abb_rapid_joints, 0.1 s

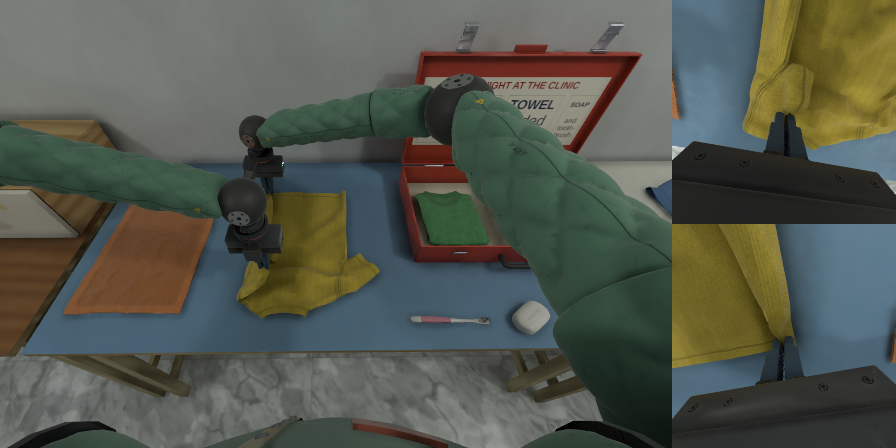R joints 85 1 -109 70 -88 69 -111, 819 214 35, 0 0 -100, -1 100 0, 4. L joints 93 50 -119 134 -108 70 87, 513 174 90, -1 0 -100, 0 -100 0, 3. Torso joints 712. Base. Head 0 50. Camera 142 5 686, 64 0 -77, 0 -100 0
T_ROB_R: MoveAbsJ [85.0,0.9,-109.5,69.8,-88.4,69.4,-110.9], vmax, fine, tool0;
T_ROB_R: g_MoveTo 4.5;
T_ROB_L: MoveAbsJ [93.4,49.6,-119.0,134.2,-107.7,70.0,87.5], vmax, fine, tool0;
T_ROB_L: g_MoveTo 3.3;
Set_torso [712.2];
Set_base [0.0,0.0,0.0];
Set_head [0.0,49.9];

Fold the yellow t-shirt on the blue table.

T_ROB_R: MoveAbsJ [85.1,1.4,-109.5,70.3,-88.5,69.4,-110.8], vmax, fine, tool0;
T_ROB_R: g_MoveTo 6.6;
T_ROB_L: MoveAbsJ [92.6,46.8,-118.7,133.5,-108.1,69.7,89.9], vmax, fine, tool0;
T_ROB_L: g_MoveTo 0.5;
